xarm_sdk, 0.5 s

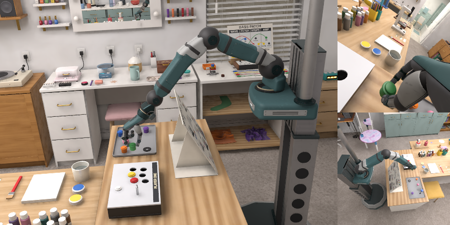R 701 227 119, -2 17 -99, 100 8 0, 17, tips 15 24 124, 15 69 125, 7 45 63. Base. Camera 365 1611 899, 11 -91 -41, -99 -9 -5
arm.set_servo_cartesian([700.8, 226.5, 119.4, -179.8, -9.9, 94.6])
arm.set_gripper_position(153)
arm.move_thumb(15.3, 24.4, 124.1)
arm.move_index(15.2, 68.6, 125.4)
arm.move_middle(6.5, 44.7, 62.7)
base.move(0.0, 0.0, 0.0)

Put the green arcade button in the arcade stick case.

arm.set_servo_cartesian([683.4, 332.8, 114.0, -180.0, -9.9, 103.0])
arm.set_gripper_position(17)
arm.move_thumb(15.2, 31.1, 122.8)
arm.move_index(16.0, 61.7, 124.1)
arm.move_middle(6.5, 44.8, 62.7)
